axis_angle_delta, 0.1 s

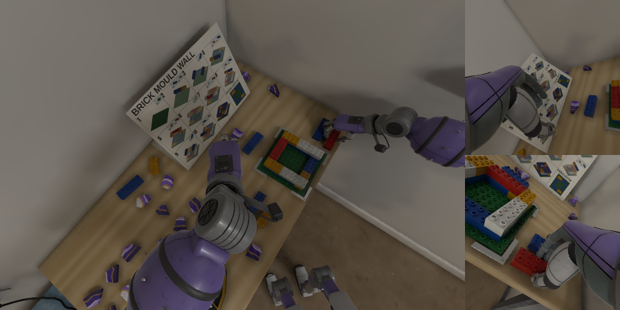R 617 -205 26, 2 1 -100, 75 66 2, 31, tips 15 23 124, 24 68 126, 7 71 125, -10 40 66. L 540 210 278, 25 -4 -97, -95 17 -26, 47, tips 15 -16 124, 24 -77 125, 6 -78 125, -10 -40 66. Base. Camera 372 238 769, 35 -7 -94, -26 -97 -2

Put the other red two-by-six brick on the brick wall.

right position: -0.3 -0.2 -0.7; rotation: -0.47 0.88 0.02 1.2; gripper: 3.0; thumb: 0.0 -0.1 0.0; index: 0.0 -0.1 0.0; middle: 0.0 -0.3 0.0; ring: 0.0 0.0 0.0
left position: 0.1 0.0 0.0; thumb: 0.0 0.0 0.0; index: 0.0 -0.1 0.0; middle: 0.0 0.0 0.0; ring: 0.0 0.0 0.0
base: 0.0 0.0 0.0
